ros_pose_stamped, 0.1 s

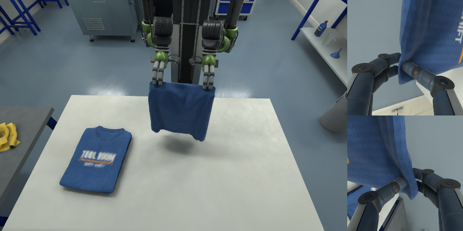R 531 -99 1181, 93 0 -37, 37 0 93, 3, tips 0 -3 143, 12 16 147, -12 18 146. L 531 106 1179, 93 0 -38, -38 0 -93, 1, tips 0 4 142, 12 -13 147, -12 -15 145. Base. Camera 1040 22 1677, -58 -6 -81, -11 99 0
right_pose: {position: {x: 0.5313, y: -0.0992, z: 1.1805}, orientation: {x: 0.586, y: 0.586, z: 0.395, w: 0.396}}
right_gripper: {position: 0.0029}
right_thumb: {thumb_x: 0.0000, thumb_y: -0.0030, thumb_z: 0.1434}
right_index: {index_x: 0.0115, index_y: 0.0159, index_z: 0.1469}
right_middle: {middle_x: -0.0115, middle_y: 0.0182, middle_z: 0.1462}
left_pose: {position: {x: 0.5310, y: 0.1055, z: 1.1792}, orientation: {x: -0.586, y: 0.587, z: -0.395, w: 0.395}}
left_gripper: {position: 0.0008}
left_thumb: {thumb_x: 0.0000, thumb_y: 0.0038, thumb_z: 0.1420}
left_index: {index_x: 0.0115, index_y: -0.0132, index_z: 0.1466}
left_middle: {middle_x: -0.0115, middle_y: -0.0151, middle_z: 0.1455}
base: {forward: 0.0000, left: 0.0000, turn_left: 0.000}

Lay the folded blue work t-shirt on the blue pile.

right_pose: {position: {x: 0.5280, y: -0.1023, z: 1.1818}, orientation: {x: 0.586, y: 0.585, z: 0.397, w: 0.396}}
right_gripper: {position: 0.0002}
right_thumb: {thumb_x: 0.0000, thumb_y: 0.0120, thumb_z: 0.1354}
right_index: {index_x: 0.0115, index_y: -0.0009, index_z: 0.1400}
right_middle: {middle_x: -0.0115, middle_y: 0.0049, middle_z: 0.1415}
left_pose: {position: {x: 0.5277, y: 0.1025, z: 1.1810}, orientation: {x: -0.585, y: 0.587, z: -0.395, w: 0.397}}
left_gripper: {position: 0.0000}
left_thumb: {thumb_x: 0.0000, thumb_y: -0.0078, thumb_z: 0.1362}
left_index: {index_x: 0.0115, index_y: 0.0026, index_z: 0.1397}
left_middle: {middle_x: -0.0115, middle_y: -0.0041, middle_z: 0.1409}
base: {forward: -0.0176, left: -0.0199, turn_left: 0.002}
